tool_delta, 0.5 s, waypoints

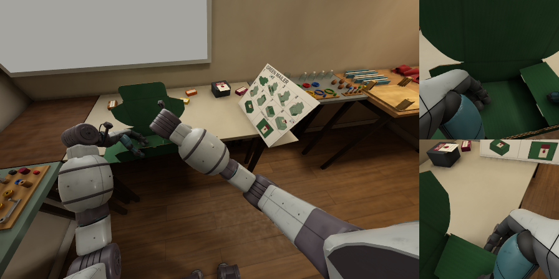R -175 550 484, -53 79 32, 84 41 37, 45, tips 23 20 153, 30 84 154, 6 86 154. L -345 578 432, 61 78 -9, 24 -29 -93, 84, tips 21 -2 153, 30 -109 155, 8 -103 153. Base. Head -10 50. Camera 618, 0 77 64, 100 0 0

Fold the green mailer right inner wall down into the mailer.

R494504518485497504480t500506500i500495499m500497499 L496499511495501498497t501497501i500500500m497497502 B500500500
